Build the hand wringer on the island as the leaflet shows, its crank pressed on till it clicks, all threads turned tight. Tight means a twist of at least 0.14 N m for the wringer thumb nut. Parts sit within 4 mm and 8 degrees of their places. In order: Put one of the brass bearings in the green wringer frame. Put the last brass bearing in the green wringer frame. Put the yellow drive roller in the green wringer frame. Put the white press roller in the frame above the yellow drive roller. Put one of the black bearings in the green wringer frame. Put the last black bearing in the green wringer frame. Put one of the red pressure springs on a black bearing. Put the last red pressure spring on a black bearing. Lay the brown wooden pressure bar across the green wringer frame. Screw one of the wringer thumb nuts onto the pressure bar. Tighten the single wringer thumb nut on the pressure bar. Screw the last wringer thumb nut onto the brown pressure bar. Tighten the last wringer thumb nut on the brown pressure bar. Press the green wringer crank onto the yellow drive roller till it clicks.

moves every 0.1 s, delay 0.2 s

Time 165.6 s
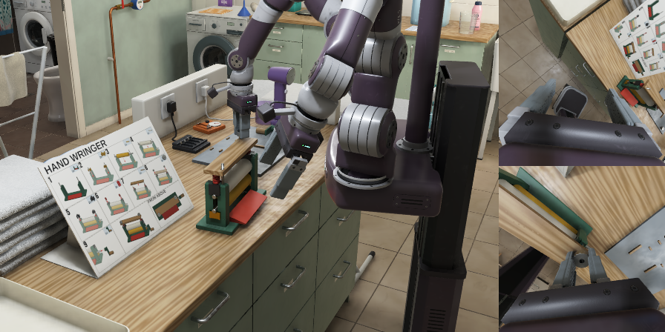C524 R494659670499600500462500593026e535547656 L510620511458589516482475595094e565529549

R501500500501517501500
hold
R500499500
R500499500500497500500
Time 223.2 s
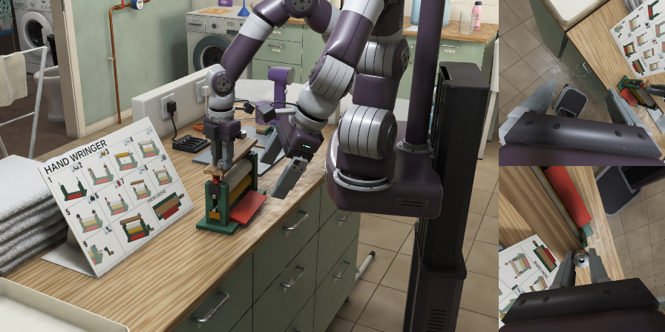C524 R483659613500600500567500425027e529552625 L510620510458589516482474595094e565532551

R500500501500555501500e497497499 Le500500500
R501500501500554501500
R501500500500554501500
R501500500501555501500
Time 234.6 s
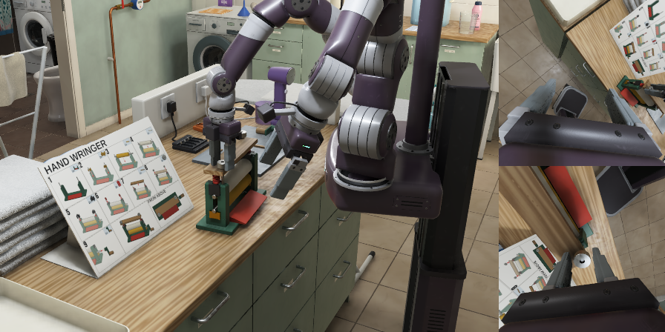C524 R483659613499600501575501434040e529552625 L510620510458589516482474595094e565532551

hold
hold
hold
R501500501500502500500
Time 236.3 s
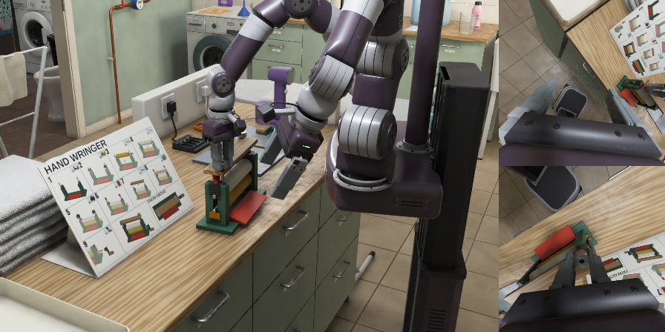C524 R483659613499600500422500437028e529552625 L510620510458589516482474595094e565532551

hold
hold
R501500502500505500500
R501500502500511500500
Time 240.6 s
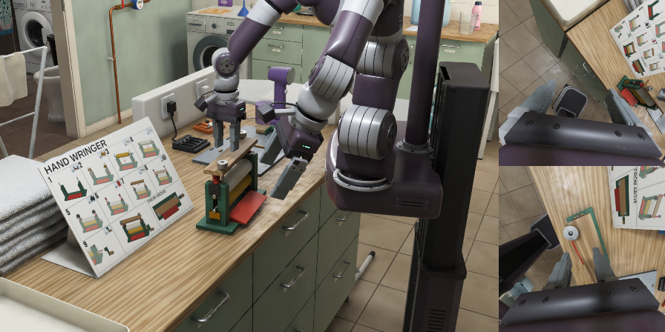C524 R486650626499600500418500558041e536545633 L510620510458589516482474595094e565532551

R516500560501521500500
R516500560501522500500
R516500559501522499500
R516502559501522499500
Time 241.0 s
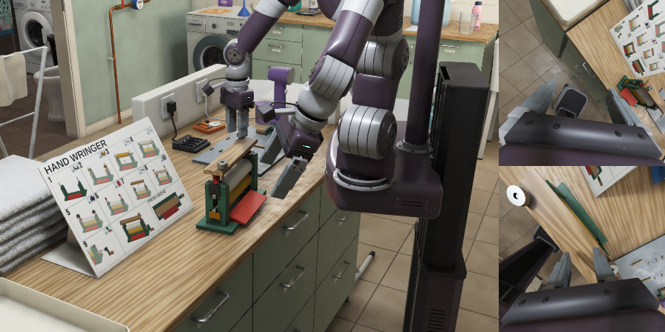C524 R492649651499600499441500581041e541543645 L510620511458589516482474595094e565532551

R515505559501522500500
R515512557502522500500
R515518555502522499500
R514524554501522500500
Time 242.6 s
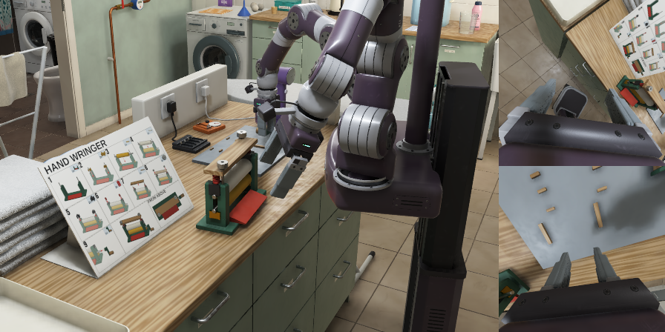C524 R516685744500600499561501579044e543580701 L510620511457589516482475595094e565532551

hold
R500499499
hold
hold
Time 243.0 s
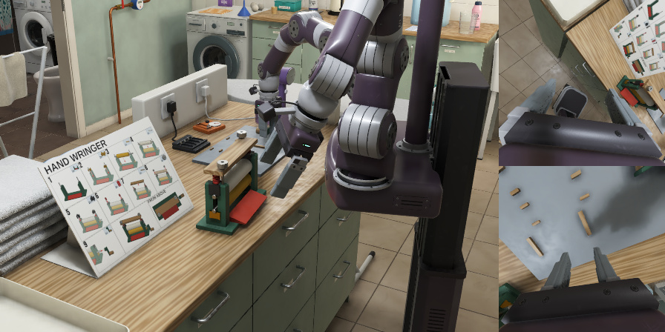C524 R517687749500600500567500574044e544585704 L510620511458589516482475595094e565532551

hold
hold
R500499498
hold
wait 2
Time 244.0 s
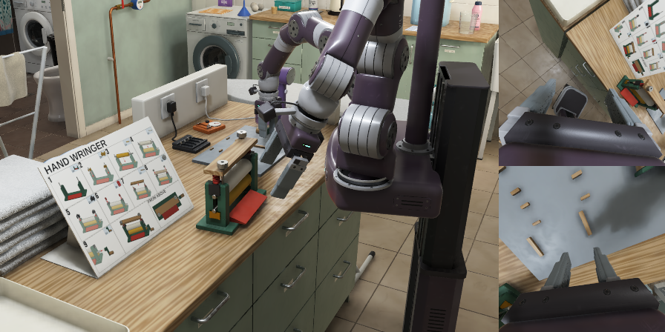C524 R517687749500600501567500574044e544585704 L511620511458589516482475595094e566532551

B483461522
B480454526
B477447530
R500499500 B475442532
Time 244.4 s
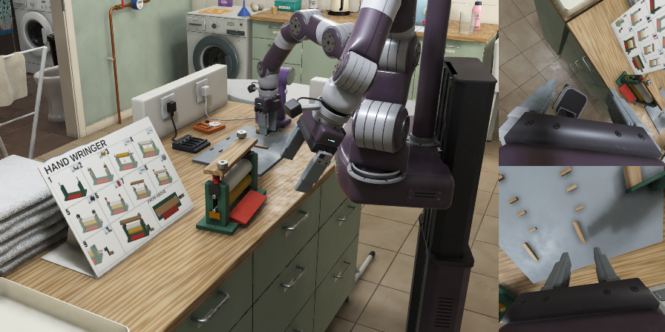C524 R517687757500600501563500578044e546584712 L524620519457589514477474594094e575532561

B474439534
B474439534
B474440534
B476443533
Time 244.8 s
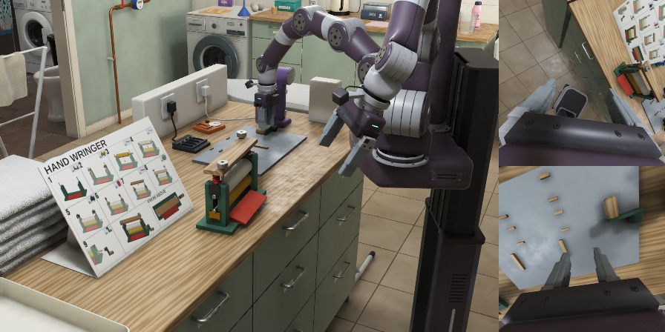C524 R516687773500600500555500584044e549584730 L546620537456589509468475591094e592532582

B478447530
B479452527
B482460522
B487469517
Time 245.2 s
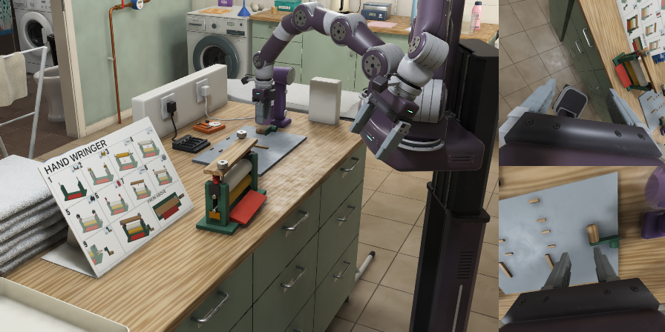C524 R514687787500600500547500588044e550584748 L566620556455589505459475588094e608532605

B491479512
B495489507
hold
hold
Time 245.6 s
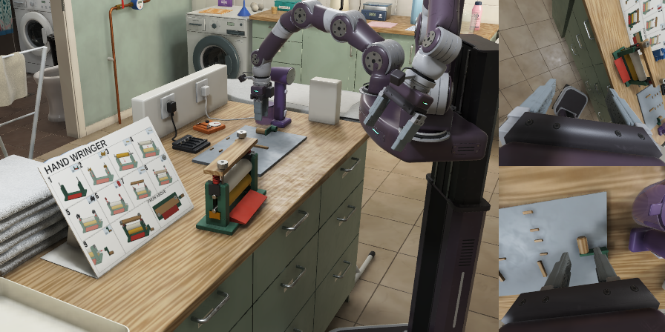C524 R512688795499600500542500591044e550584758 L576620566455589502455475586094e615532618

hold
hold
hold
hold
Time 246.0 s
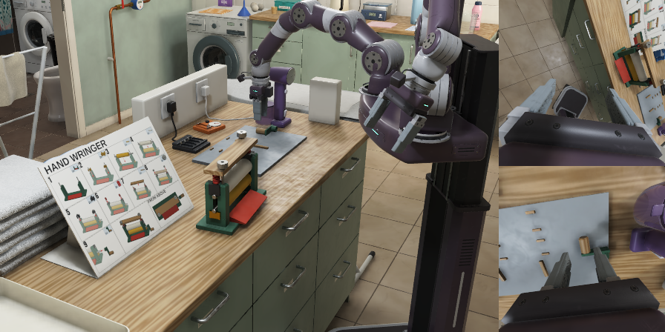C524 R511687794500600500542500591044e550584759 L575620565455589503455474585094e616532619

hold
hold
hold
hold
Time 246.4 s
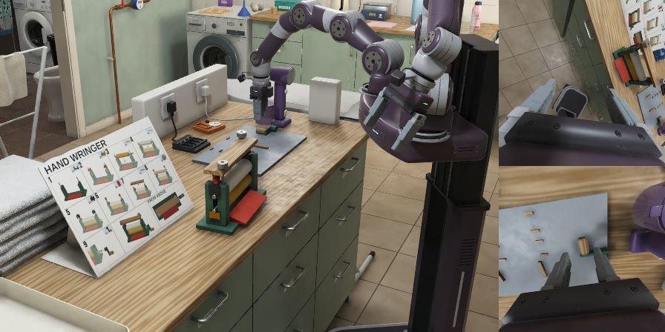C524 R511687794500600500542500591044e550584759 L575620566455589502455475586094e616532620

hold
R501503500
R502508500
R503516500
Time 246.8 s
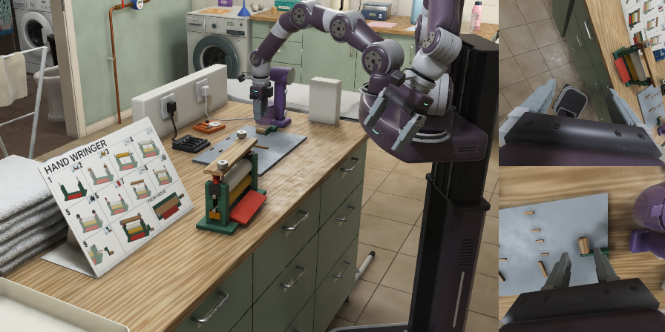C524 R511688794500600500542500591044e550584759 L575620565455589503455475586094e616532620

R503522500
R502525500
R501526500
R501520500
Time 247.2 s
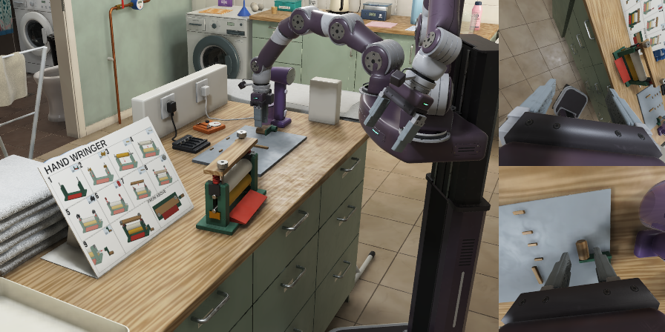C524 R512696795500600500542500591044e549590760 L575620565455589503455475586094e616532620

R501512499
R501505499
hold
hold
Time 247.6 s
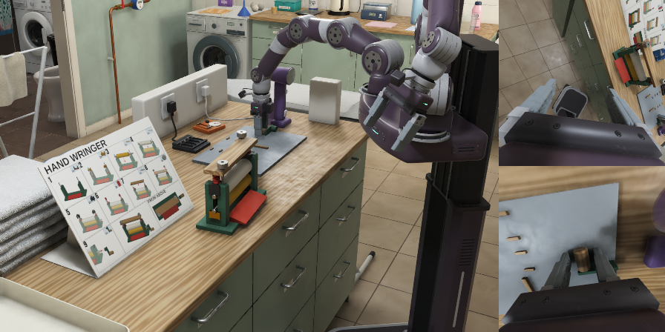C524 R512704795500600500542500591044e548597762 L575620565455589503455475586094e616532620

R501498499500500501460
R501499499500500501460
R501499499500500500468
hold
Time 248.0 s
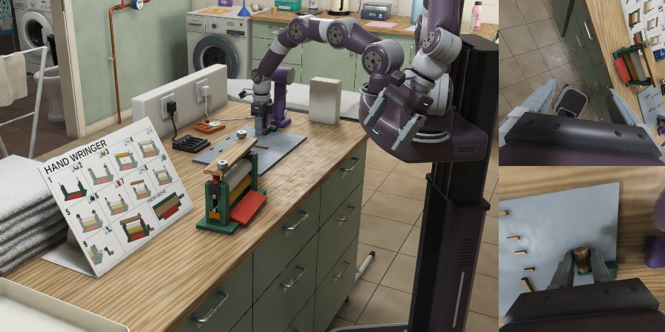C524 R512704795499600500542500591023e549597762 L575620565455589503455475586094e616532620

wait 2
R501494500
R500487500
R500475500
R501467498500499500500
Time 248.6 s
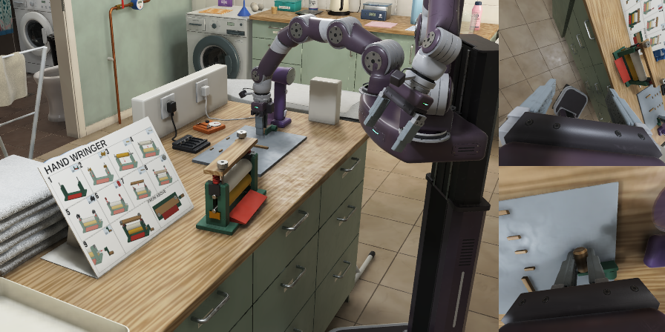C524 R512703795499600500542500591023e549597762 L575620565455589503455475586094e616532620

R500466493500492500500
R499471487500484500500
R498481481500475499500
R498491477500469499500
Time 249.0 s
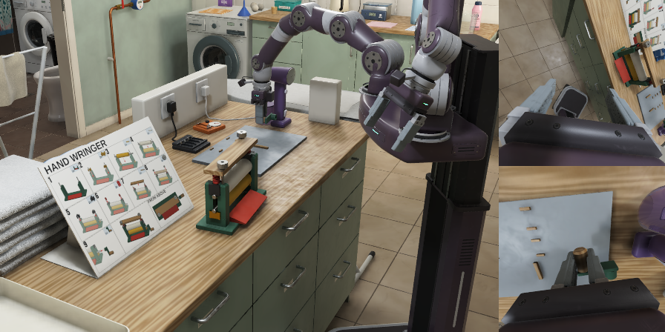C524 R512690793499600501535500594023e550587760 L575620565455589502455475586094e616532620

R498498476500468500500
R497499477499468500500
R497500476499467500500
R497500476500467500500
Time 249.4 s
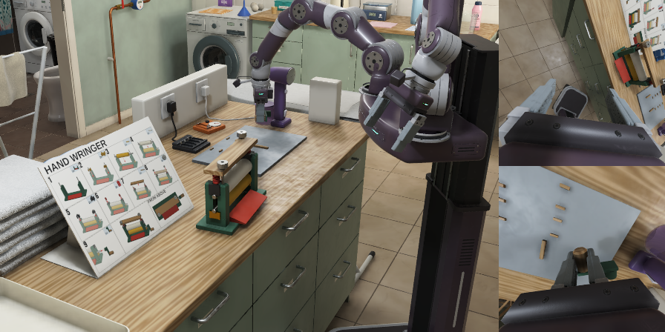C524 R511687784499600501490499600023e549580754 L575620565455589502455475586094e616532620

R498500476500467500500
R498500476500467500500
R498501476499467500500
R498500476499468500500
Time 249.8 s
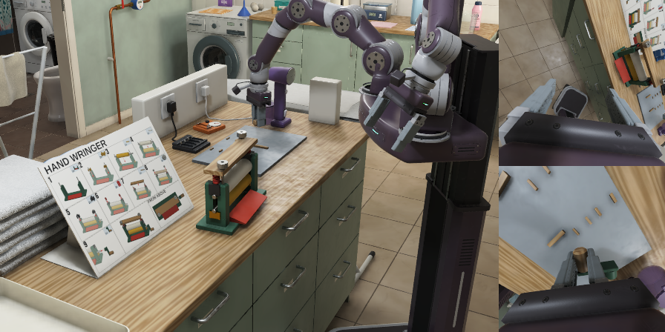C524 R509688774499600501443499582023e547578749 L575620565455589502455475586094e616532620

R498500476500468500500
R497500476500467500500
R498500476500467500500
R498500477500468500500
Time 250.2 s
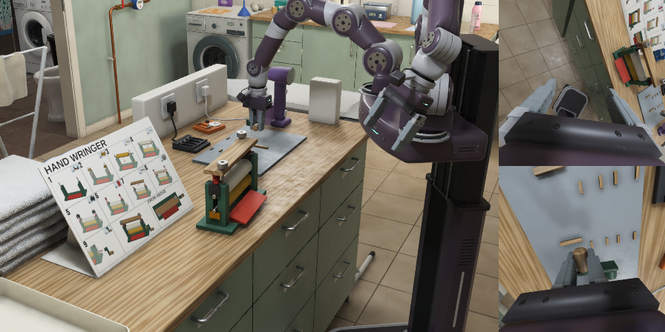C524 R507688763499600501411499545023e545576744 L575620565455589502455475586094e616532620

R498500477499468500500
R497500477499467500500
R498501477500467500500
R498501476500468500500
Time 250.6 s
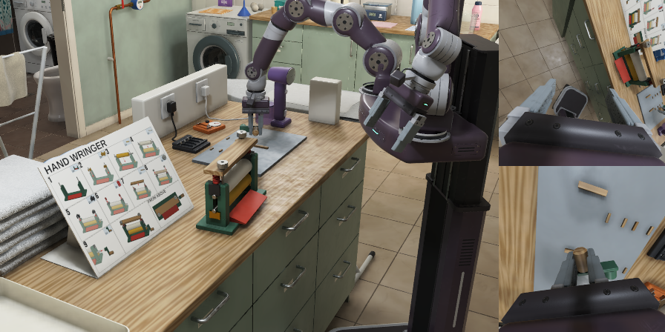C524 R506689753499600500400499497023e543575738 L575620565455589503455475586094e616532620

R498500476500467500500
R497500477500467500500
R497500477500468500500
R498500477499468500500
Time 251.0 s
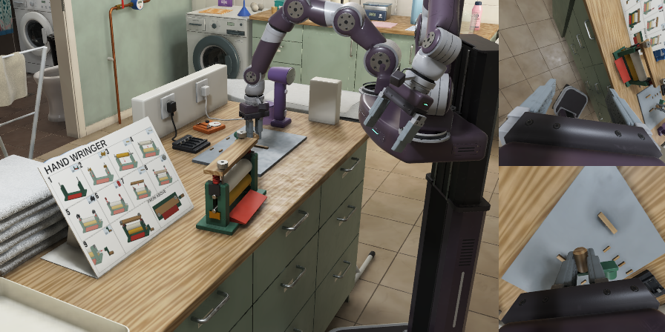C524 R504690743499600501414500449023e541574732 L575620565455589503455475586094e616532620

R498500477499467500500
R498501477500467500500
R498501477500468500500
R498500477500468500500
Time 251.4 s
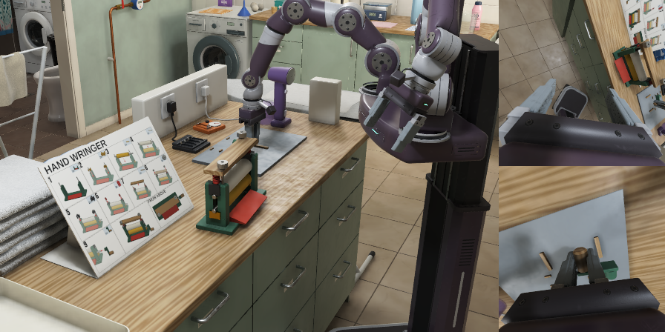C524 R503691733499600500449500414023e539574725 L575620565455589503455475586094e616532620

R498500477500467500500
R498500477499467500500
R497501477499467500500
R497501477500467500500
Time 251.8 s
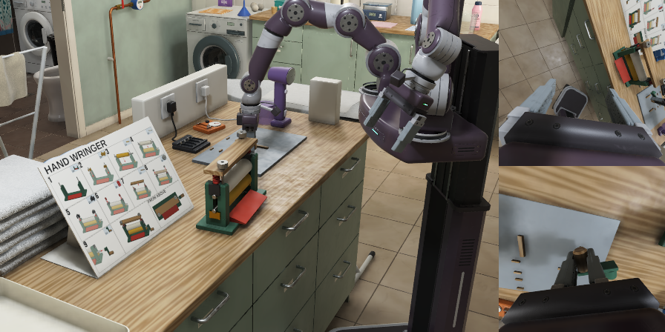C524 R502691723499600501496501400023e538575719 L575620565455589503455475586094e616532620

R498500477500468500500
R498500477500468500500
R497500477499467500500
R497501477499467500500
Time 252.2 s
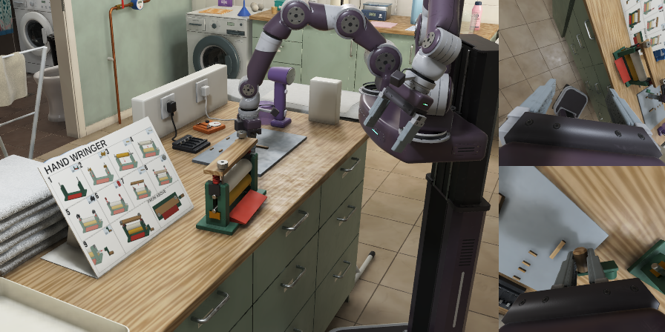C524 R500692713500600501544501410023e537575712 L575620565455589503455475586094e616532620

R498501477500467500500
R498500478500469500500
R499500482499474500500
R499500487499481500500
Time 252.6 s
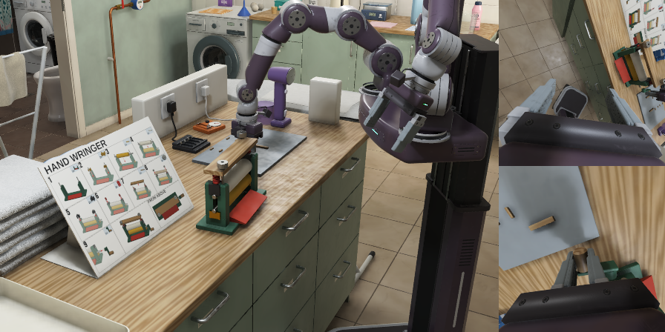C524 R498693702500600501582501442023e536577705 L575620565455589503455475586094e616532620

R500499493500490500500
hold
hold
hold
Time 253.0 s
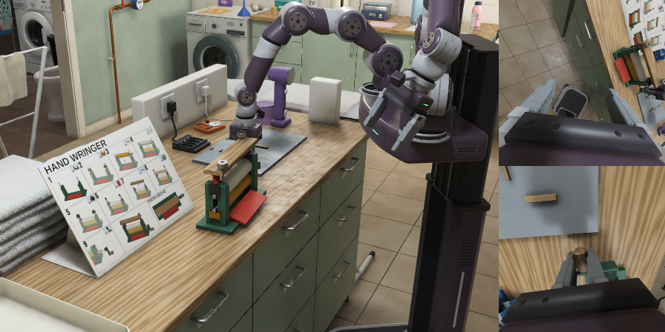C524 R498693697500600501593501463023e536578701 L575620565455589503455475586094e616532620

hold
hold
R501499501
R501499502
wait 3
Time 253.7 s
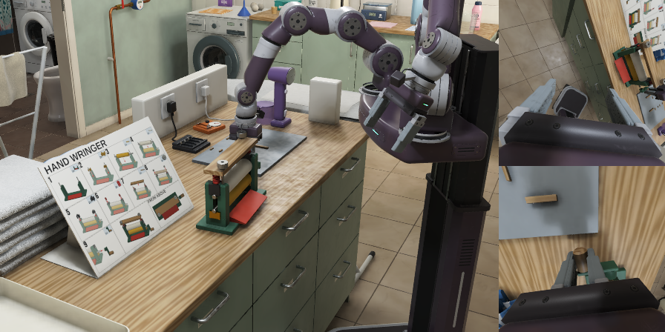C524 R498693698500600501593501463023e536578702 L575620565455589503455475586094e616532620

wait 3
R501499499
R501499497499500500500
R500500496
R500500496499499501500
R500500495
R499499495499500500500
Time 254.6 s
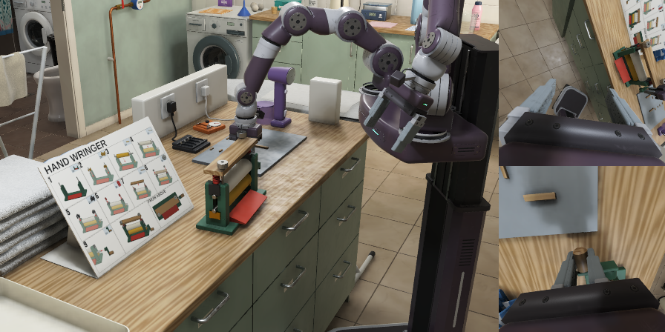C524 R498693697500600500593500463023e535578701 L575620565455589503455475586094e616532620

R499499495
R499499495
R499499495
R498498495
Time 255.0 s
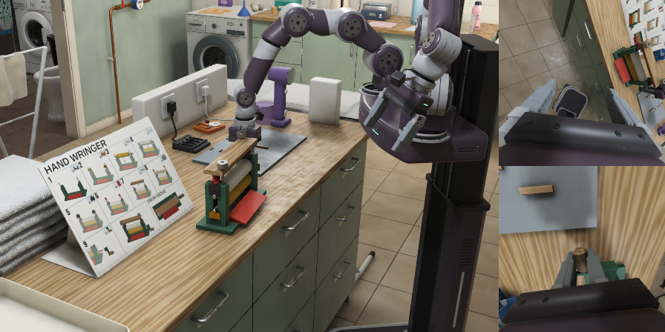C524 R497694695500600499593500464023e535579700 L575620565455589503455475586094e616532620

R498498494
R499499493
R499499494
R499499495
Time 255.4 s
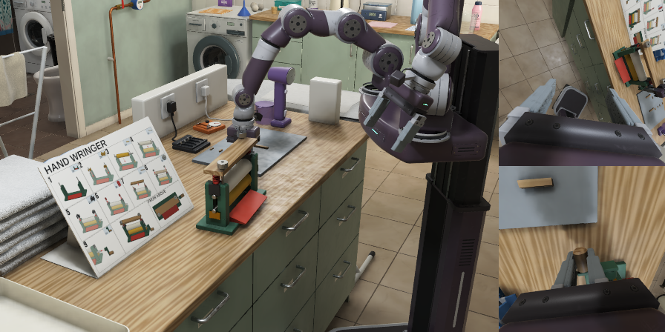C524 R496694692500600499593500464023e535579699 L575620565455589503455475586094e616532620

R500499496
R500498496
hold
R500499496
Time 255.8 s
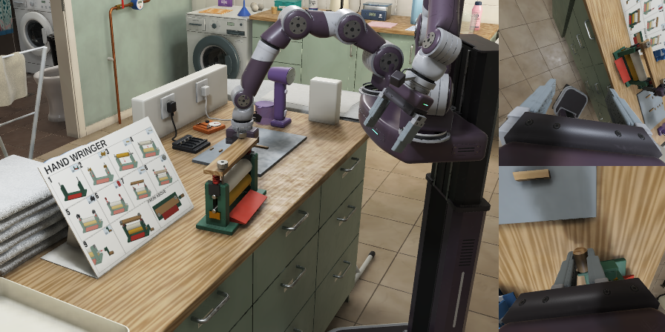C524 R495694690500600499593500463023e535580697 L575620565455589503455475586094e616532620

hold
R501499499
hold
hold
hold
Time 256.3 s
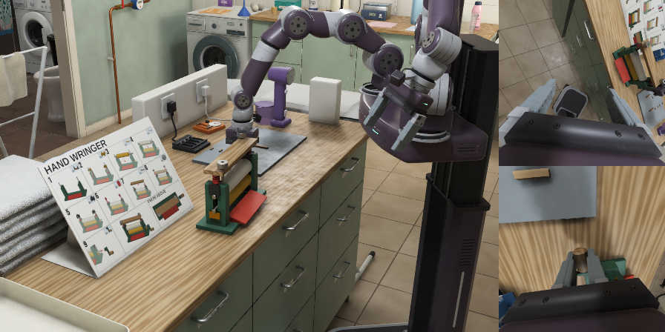C524 R495694690500600499593500464023e535580697 L575620565455589503455475586094e616532620

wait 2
R500498497
R500498496
R499498494
R498498492
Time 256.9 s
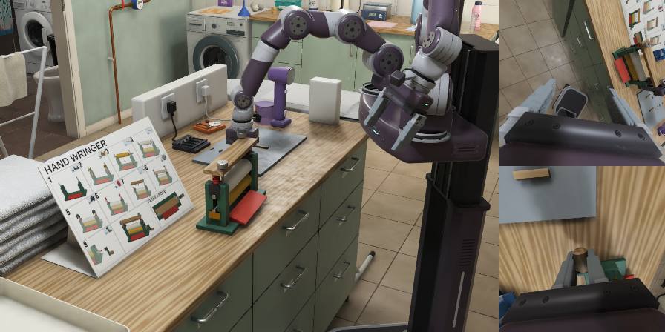C524 R495694690500600499593500464023e535580697 L575620565455589503455475586094e616532620

R498498492
R498498491
hold
hold
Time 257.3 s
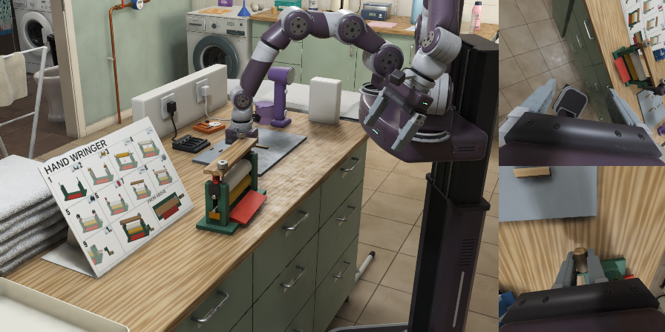C524 R495694689500600500594500465023e535580696 L575620566455589502455475586094e616532620

hold
R501499498499501501508
R503499503
R504502504
R504506503500500500508
